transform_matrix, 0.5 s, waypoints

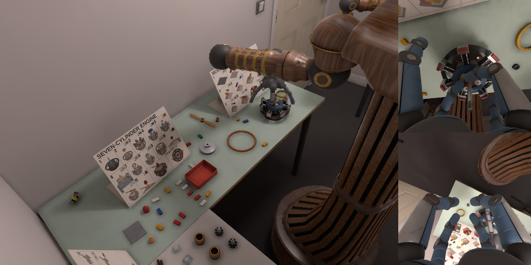R 435 -302 1116, 0 0 -100, 10 100 0, 43, tips 0 -32 179, 32 0 179, 0 31 179, -32 0 179. L 552 5 890, -6 3 -100, 73 -68 -7, 10, tips 0 14 163, 116 0 177, 0 -15 163, -117 0 176. Base. Camera -408 981 1965, 64 -32 -70, -52 -85 -9
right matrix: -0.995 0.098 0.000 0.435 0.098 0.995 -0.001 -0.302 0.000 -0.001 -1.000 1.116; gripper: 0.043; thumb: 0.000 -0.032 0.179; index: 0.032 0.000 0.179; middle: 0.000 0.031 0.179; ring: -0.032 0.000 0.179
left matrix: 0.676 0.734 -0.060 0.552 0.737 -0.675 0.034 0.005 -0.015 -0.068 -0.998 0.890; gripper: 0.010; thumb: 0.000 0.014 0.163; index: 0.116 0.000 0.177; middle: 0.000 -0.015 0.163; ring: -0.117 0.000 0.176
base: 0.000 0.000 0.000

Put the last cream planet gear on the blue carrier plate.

right matrix: -0.995 0.098 0.001 0.435 0.098 0.995 -0.003 -0.301 -0.001 -0.003 -1.000 1.116; middle: 0.000 0.032 0.179
left matrix: 0.676 0.735 -0.060 0.551 0.737 -0.675 0.034 0.005 -0.016 -0.067 -0.998 0.890; gripper: 0.011; thumb: 0.000 0.016 0.163; middle: 0.000 -0.016 0.163; ring: -0.116 0.000 0.177
